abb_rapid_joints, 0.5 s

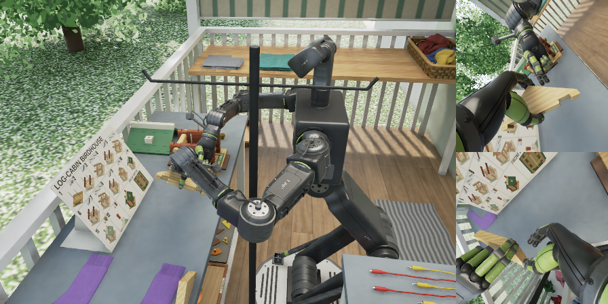R joints 74 25 -77 108 70 -54 149, 447 125 172, -9 97 -21, 52 -13 -84, 37, tips 15 21 124, 23 72 125, 6 73 125, -10 40 66, -21 39 60. L joints 80 66 -71 108 113 -54 -53, 476 188 188, 31 -17 -93, -10 97 -21, 63, tips 15 -6 124, 24 -85 125, 6 -85 125, -10 -43 56, -22 -42 51. Torso joints 385. Base. Camera 128 1206 942, 15 -84 -53, -99 -16 -3
T_ROB_R: MoveAbsJ [74.1,25.0,-76.6,107.7,69.8,-53.6,148.7], vmax, fine, tool0;
T_ROB_R: g_MoveTo 36.7;
T_ROB_R: Set_thumb [15.0,20.8,124.4];
T_ROB_R: Set_index [23.4,72.4,125.4];
T_ROB_R: Set_middle [6.3,72.6,125.3];
T_ROB_R: Set_ring [-9.8,40.4,66.5];
T_ROB_R: Set_little [-21.3,39.4,59.8];
T_ROB_L: MoveAbsJ [79.7,65.5,-71.3,107.7,113.4,-53.9,-53.0], vmax, fine, tool0;
T_ROB_L: g_MoveTo 63.4;
T_ROB_L: Set_thumb [15.4,-6.2,124.3];
T_ROB_L: Set_index [23.8,-84.8,125.5];
T_ROB_L: Set_middle [5.7,-84.5,125.4];
T_ROB_L: Set_ring [-10.1,-43.3,55.7];
T_ROB_L: Set_little [-21.9,-41.9,50.9];
Set_torso [385.3];
Set_base [0.0,0.0,0.0];

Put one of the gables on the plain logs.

T_ROB_R: MoveAbsJ [74.0,23.2,-76.3,106.3,70.2,-53.7,149.3], vmax, fine, tool0;
T_ROB_R: g_MoveTo 36.9;
T_ROB_R: Set_thumb [15.2,21.2,124.3];
T_ROB_R: Set_middle [6.2,73.3,125.3];
T_ROB_R: Set_ring [-10.0,41.1,66.1];
T_ROB_R: Set_little [-21.3,39.0,59.4];
T_ROB_L: MoveAbsJ [79.7,65.5,-71.3,107.7,113.5,-53.9,-53.1], vmax, fine, tool0;
T_ROB_L: g_MoveTo 48.3;
T_ROB_L: Set_thumb [16.3,-26.2,122.8];
T_ROB_L: Set_index [22.7,-73.8,124.7];
T_ROB_L: Set_middle [6.7,-74.6,123.5];
T_ROB_L: Set_ring [-10.3,-43.6,55.6];
T_ROB_L: Set_little [-21.4,-41.8,51.3];
Set_base [0.0,0.1,0.0];
